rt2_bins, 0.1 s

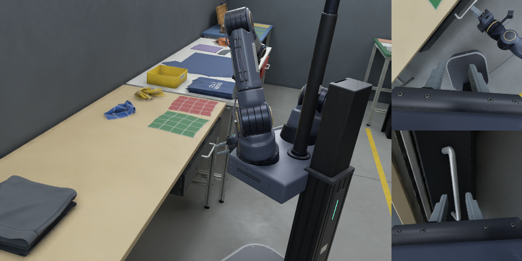R 521 -157 695, 76 44 -47, -41 -24 -88, 32. L 355 -67 1071, 18 8 -98, -34 -93 -14, 44. Base. Camera -667 1211 1633, 64 -64 -42, -68 -73 8

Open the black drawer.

0 130 129 127 128 128 128 181 128 128 128 128 128 128 152 128 128 128
